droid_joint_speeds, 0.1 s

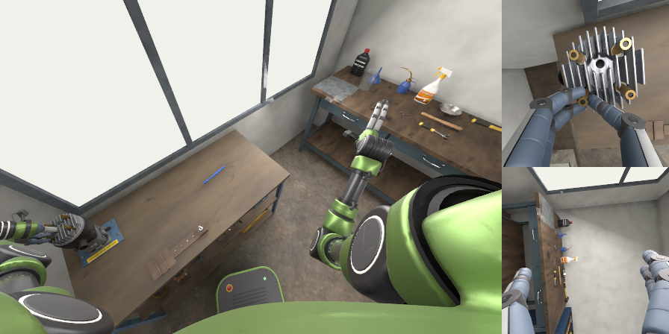R joints 40 10 121 0 -80 0, 547 -613 536, 77 -64 0, 0 0 100, 126, tips 0 -87 139, 12 86 140, -12 85 140. L joints 59 53 31 28 -103 43, 457 750 271, 10 15 -98, 24 -96 -12, 1, tips 0 11 145, 12 -9 146, -12 -5 145. Torso joints 834. Base. Camera 104 -14 1029, 56 -12 -82, -22 -98 0

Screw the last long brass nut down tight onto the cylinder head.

[0.00, 0.00, 0.00, 0.00, 0.00, 0.00, 0.00, 0.000, 0.000, 0.000, 0.000, 0.000, 0.000, 0.000, 0.000, 0.000, -0.19, 0.06, -0.08, -1.21, -0.21, -1.80, 1.00, 0.000, 0.000, 0.000, 0.000, 0.000, 0.000, 0.000, 0.000, 0.000, 0.000, 0.000, 0.000, 0.00]
